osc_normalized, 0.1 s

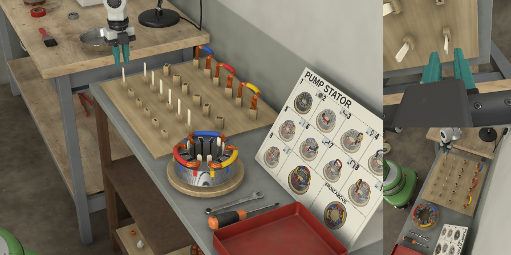R 615 159 117, 1 0 -100, -99 11 -1, 21. Base. Camera -132 -1470 1007, 44 71 -55, 84 -54 -1

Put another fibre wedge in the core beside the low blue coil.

[0.002, -0.002, -0.047, 0.000, 0.000, 0.000, 0.56, 0.000, 0.000, 0.000]
